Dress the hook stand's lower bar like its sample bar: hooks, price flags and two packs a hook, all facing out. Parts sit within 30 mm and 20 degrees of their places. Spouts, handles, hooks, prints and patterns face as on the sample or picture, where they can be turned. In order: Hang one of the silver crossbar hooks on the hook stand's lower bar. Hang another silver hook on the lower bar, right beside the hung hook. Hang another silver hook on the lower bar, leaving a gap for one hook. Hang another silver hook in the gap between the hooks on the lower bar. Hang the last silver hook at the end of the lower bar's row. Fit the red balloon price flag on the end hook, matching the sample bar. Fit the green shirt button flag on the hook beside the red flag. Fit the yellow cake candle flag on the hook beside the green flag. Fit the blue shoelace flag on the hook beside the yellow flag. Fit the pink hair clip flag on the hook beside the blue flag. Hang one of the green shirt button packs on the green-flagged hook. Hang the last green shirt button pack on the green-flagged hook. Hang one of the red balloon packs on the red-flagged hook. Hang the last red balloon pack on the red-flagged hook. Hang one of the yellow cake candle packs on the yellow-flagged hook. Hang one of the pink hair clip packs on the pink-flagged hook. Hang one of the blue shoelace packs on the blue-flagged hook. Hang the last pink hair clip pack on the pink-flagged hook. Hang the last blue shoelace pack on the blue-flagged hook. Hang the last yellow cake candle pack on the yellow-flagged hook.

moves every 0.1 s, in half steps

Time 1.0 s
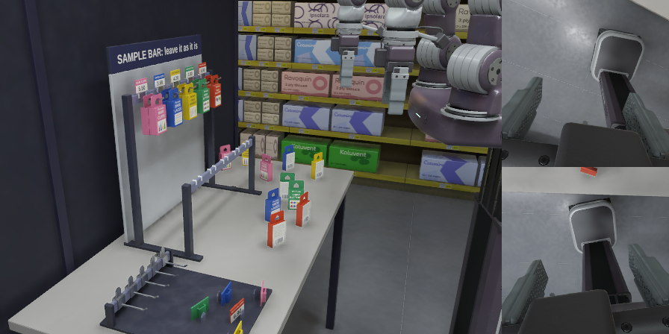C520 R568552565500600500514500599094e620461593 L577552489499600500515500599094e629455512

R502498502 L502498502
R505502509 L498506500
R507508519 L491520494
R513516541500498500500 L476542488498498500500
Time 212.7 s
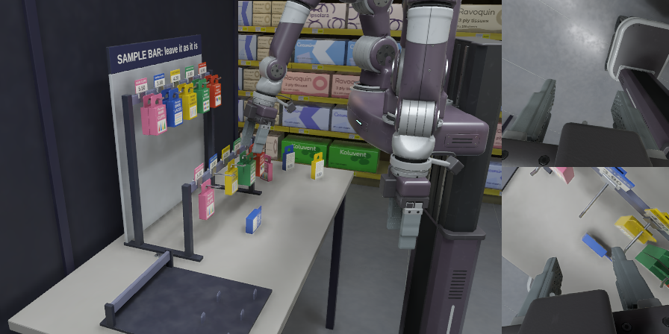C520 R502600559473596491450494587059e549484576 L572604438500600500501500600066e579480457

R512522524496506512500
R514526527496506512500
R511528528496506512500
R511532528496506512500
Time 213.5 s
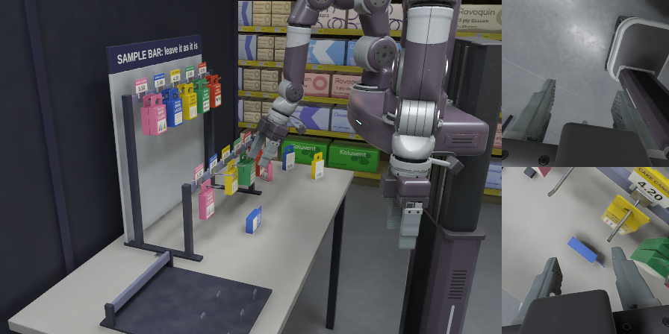C520 R506614569457590488455491589059e545494580 L572604438500600500501500600066e579480457

R511544518500480510500
R512546516498476510500
R510550514496476512500
R510554514494478513500
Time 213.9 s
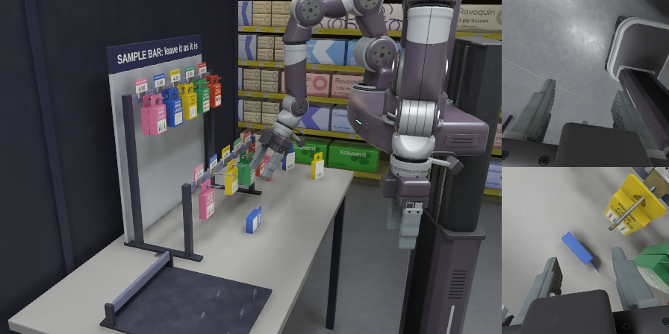C520 R508624572453586479441488580059e539506586 L572604438500600500501500600066e579480457

R508558512491480515500
R505562507489482516500
R503566505489486518500
R504568503489488518500
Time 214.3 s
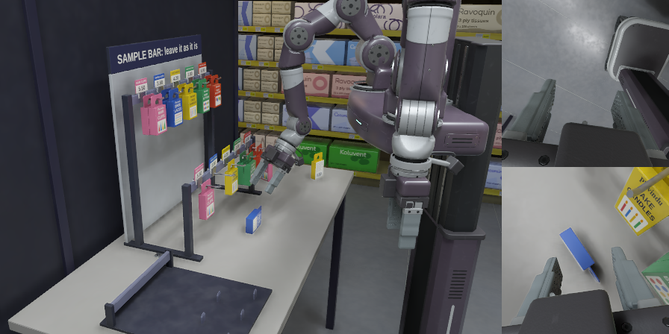C520 R509638574447578466432485572059e536525595 L572604438500600500501500600066e579480457

R502572502491490519500
R500572502493492517500
R502546500496496512500
hold
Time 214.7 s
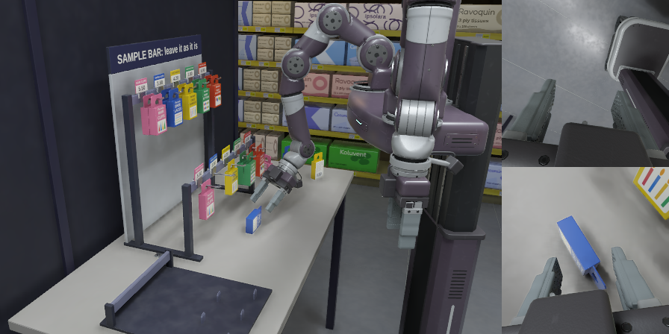C520 R509652574441569458430482569059e536544600 L572604439500600500501500600066e579480457

R502500502
hold
R500500500502500500497
R500508498502500500496
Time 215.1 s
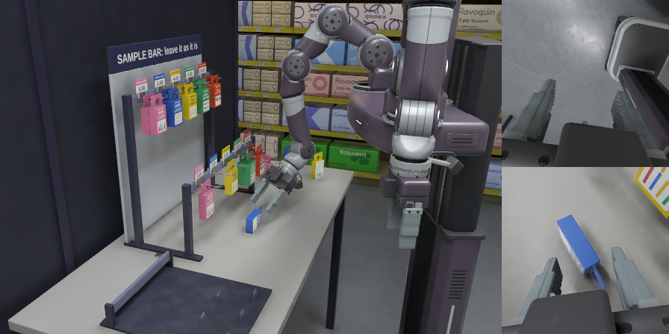C520 R509652574441569459430481569055e536544600 L572604438500600500501500600066e579480457

R500516498502502500497
R495520495
R488520490500500498497
R484522487
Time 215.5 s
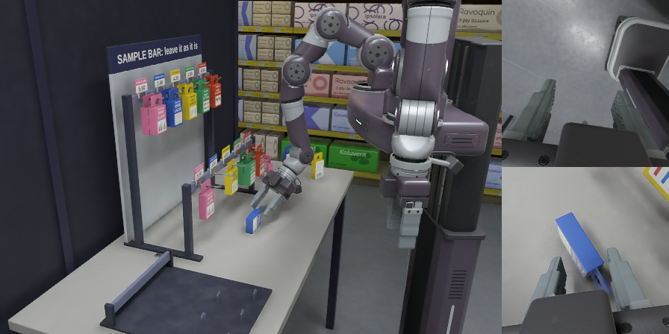C520 R508656572441570460430481569049e536548597 L572604438500600500501500600066e579480457

R484522489500500500497
R486518489
R487514492500500500497
hold
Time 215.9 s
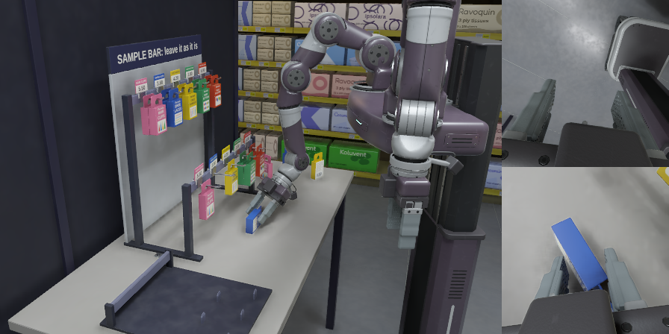C520 R504661569441570460430481569043e535552594 L572604438500600500501500600066e579480457

R500502500500500500497
hold
R502498502500500500497
hold
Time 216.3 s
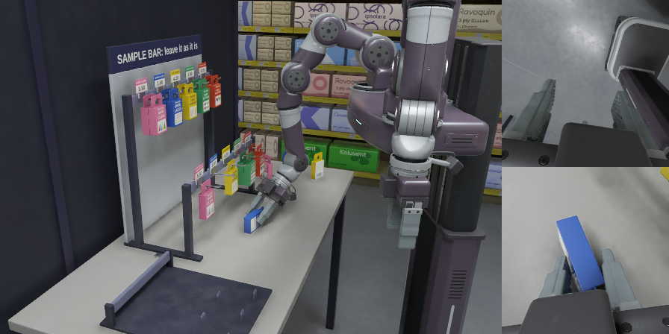C520 R504661569441570460430481569037e535552594 L572604438500600500501500600066e579480457

R500500500500500500497
R500500500
R502498502500500500497
hold
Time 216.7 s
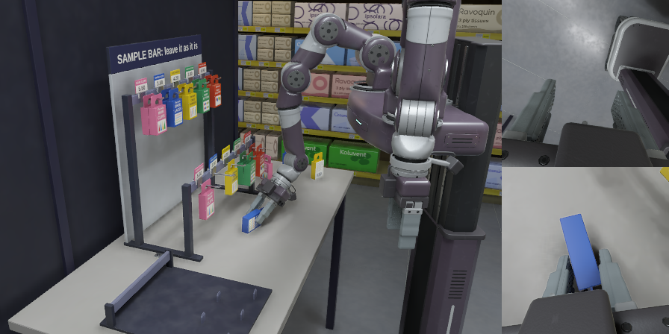C520 R504661569441570460430481569031e535552594 L572604438500600500501500600066e579480457

R502498500500500500497
hold
R500500502500500502497
hold
